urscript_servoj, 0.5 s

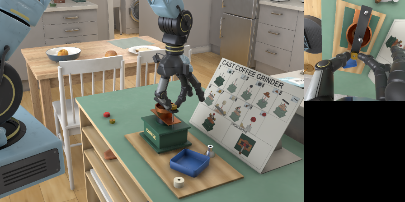R joints -10 34 -1 109 1 36 10, 677 101 971, 0 0 -100, 100 -3 0, 18, tips 0 -22 175, 30 106 170, 0 19 177, -30 106 170. Torso joints 565. Camera -69 -703 1445, 58 71 -39, 78 -63 0
servoj([-0.1826, 0.5977, -0.0235, 1.9090, 0.0154, 0.6331, 0.1810])
rq_move(225)
set_thumb([0.000, -0.022, 0.175])
set_index([0.030, 0.106, 0.170])
set_middle([0.000, 0.019, 0.177])
set_ring([-0.030, 0.106, 0.170])
set_torso([0.565])

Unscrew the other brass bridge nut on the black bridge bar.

servoj([-0.0244, 0.6062, 0.1745, 1.9048, -0.1634, 0.6464, -0.4312])
rq_move(248)
set_thumb([0.000, -0.023, 0.175])
set_index([0.030, 0.104, 0.171])
set_middle([0.000, 0.018, 0.177])
set_ring([-0.030, 0.104, 0.171])
